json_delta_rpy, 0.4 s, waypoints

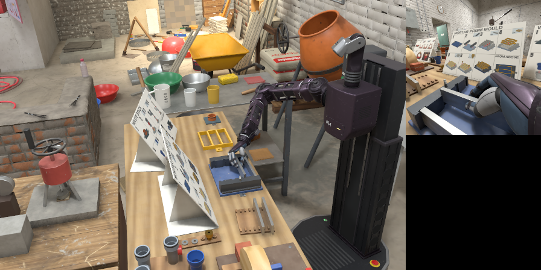R 510 -152 62, 19 69 -70, 98 -9 17, 3, tips 13 31 104, 17 48 106, 3 46 105, -11 43 102, -22 42 91. Base. Camera 1220 1139 1031, -34 -81 -48, -91 41 -6

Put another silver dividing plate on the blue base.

{"arm": {"position": {"x": 0.0, "y": -0.4, "z": -9.0}, "grip": 0.00, "thumb": {"thumb_x": 1.9, "thumb_y": 41.1, "thumb_z": -28.5}, "index": {"index_x": -2.0, "index_y": -28.4, "index_z": -16.5}, "middle": {"middle_x": 0.9, "middle_y": -10.2, "middle_z": -5.8}, "ring": {"ring_x": 0.8, "ring_y": -5.9, "ring_z": -2.8}, "little": {"little_x": 0.2, "little_y": -0.4, "little_z": -0.2}}}
